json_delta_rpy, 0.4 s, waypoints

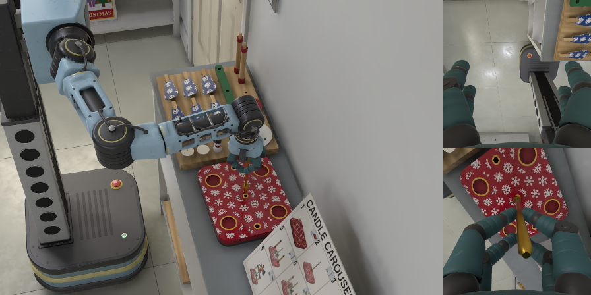R 466 -457 196, 9 13 -99, 89 -45 2, 2, tips 19 -6 131, 19 12 132, -19 5 131, -19 -6 131. L 402 254 320, 0 0 -100, 0 -100 0, 112, tips 19 66 131, 19 -66 131, -19 -66 131, -19 66 131. Base. Camera 125 -1450 1475, 17 63 -76, 97 -22 4

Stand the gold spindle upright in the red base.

{"right": {"position": {"x": 2.4, "y": 0.3, "z": -8.9}, "rotation": {"roll": 0.4, "pitch": 0.1, "yaw": -0.8}, "grip": 0.00, "thumb": {"thumb_x": 0.0, "thumb_y": 11.2, "thumb_z": -5.2}, "index": {"index_x": 0.0, "index_y": -18.3, "index_z": -8.1}, "middle": {"middle_x": 0.0, "middle_y": -14.6, "middle_z": -7.8}, "ring": {"ring_x": 0.0, "ring_y": 14.2, "ring_z": -7.1}}, "left": {"position": {"x": -0.1, "y": 0.6, "z": -0.1}, "rotation": {"roll": 0.0, "pitch": -0.1, "yaw": 0.0}}, "base": {"forward": -0.1, "left": 0.1, "turn_left": 0.0}}
